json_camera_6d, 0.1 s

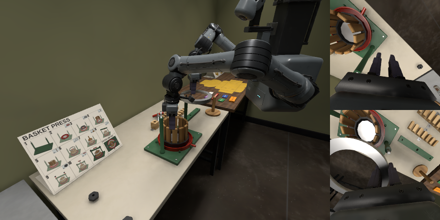R 173 -117 1029, 2 90 44, -9 -44 89, 22. L 35 73 794, 2 90 44, -7 44 -90, 24. Base. Camera 664, -2 -90 -44
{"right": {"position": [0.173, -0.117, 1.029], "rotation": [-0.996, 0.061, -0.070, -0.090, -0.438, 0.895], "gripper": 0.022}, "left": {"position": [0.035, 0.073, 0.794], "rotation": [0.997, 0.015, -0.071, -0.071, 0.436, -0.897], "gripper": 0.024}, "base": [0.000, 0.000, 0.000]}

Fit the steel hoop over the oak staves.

{"right": {"position": [0.138, -0.084, 1.027], "rotation": [-0.999, 0.032, -0.025, -0.037, -0.434, 0.900], "gripper": 0.000}, "left": {"position": [0.035, 0.073, 0.794], "rotation": [0.997, 0.015, -0.071, -0.071, 0.437, -0.897], "gripper": 0.024}, "base": [0.000, 0.000, 0.000]}
